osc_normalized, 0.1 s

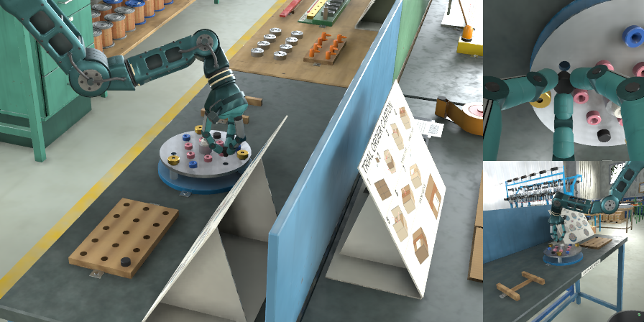R 522 -173 97, 0 0 -100, -28 96 0, 14, tips 0 -15 152, 14 8 152, -14 8 152. Base. Camera -131 -1537 940, 39 77 -50, 89 -45 1

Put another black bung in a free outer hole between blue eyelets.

[-0.002, 0.001, -0.040, 0.000, 0.000, 0.000, 0.99, 0.000, 0.000, 0.000, 0.000, 0.000, 0.000, 0.000, 0.000, 0.000, 0.000, 0.000, 0.000]
